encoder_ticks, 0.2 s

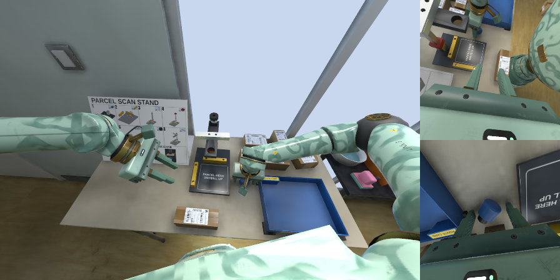R joints 76 46 -111 118 -151 84 -100, 359 -214 18, 9 -8 -99, 36 93 -5, 68. L joints 108 45 -116 124 128 -44 144, 345 55 221, -17 -62 -77, -96 29 -2, 35. Torso joints 359. Base. Head -12 49. Camera 134 -16 592, 64 -13 -76, -20 -98 0
2916,2576,786,3393,329,3008,907,68,3282,2555,724,3461,3502,1548,3688,35,359,0,0,2048,1915,2611

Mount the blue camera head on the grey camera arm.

2911,2543,774,3409,239,3090,1029,68,3282,2555,724,3461,3502,1548,3688,36,359,0,0,2048,1915,2611
